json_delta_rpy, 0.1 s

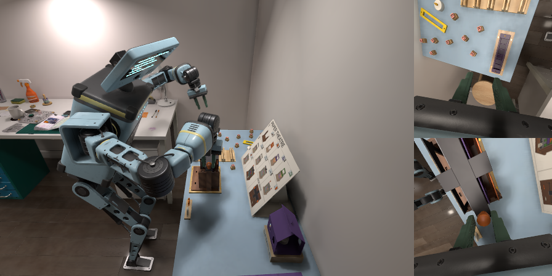R 490 -183 165, 0 0 -100, 98 -18 0, 30. L 446 319 219, 31 0 -95, -95 5 -31, 38. Base. Camera 499 -947 778, -2 85 -53, 100 2 0

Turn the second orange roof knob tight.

{"right": {"grip": 0.17}}
